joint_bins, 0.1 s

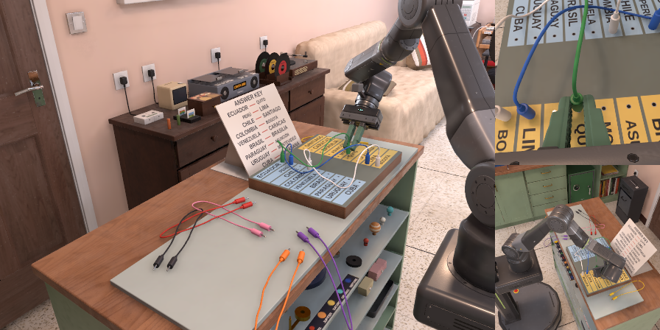R joints 40 53 63 34 95 -136, 488 -266 85, 1 71 -70, 100 -1 0, 12. Torso joints 464. Base. Camera 38 799 562, 56 -71 -43, -80 -60 -4

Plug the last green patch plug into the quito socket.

128 129 128 128 127 127 0 128 128 128 128
